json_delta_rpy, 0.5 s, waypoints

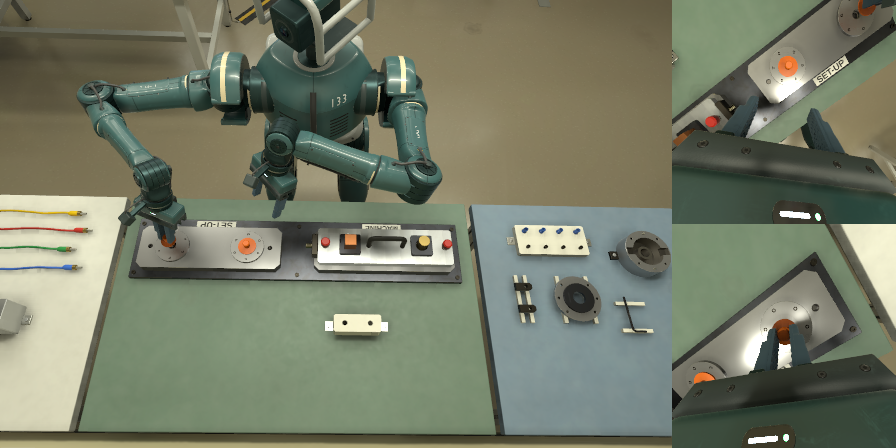R 395 -375 101, 30 -12 -95, -38 -92 -1, 16. L 343 -110 199, 23 -25 -94, -75 -66 0, 69. Base. Camera 826 33 1099, -43 3 -90, 0 100 3

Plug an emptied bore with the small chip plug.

{"right": {"position": {"x": 0.7, "y": 0.7, "z": -6.1}, "grip": 0.00}, "left": {"position": {"x": -1.5, "y": 1.7, "z": 1.8}}, "base": {"forward": 0.2, "left": 0.2, "turn_left": 0.0}}
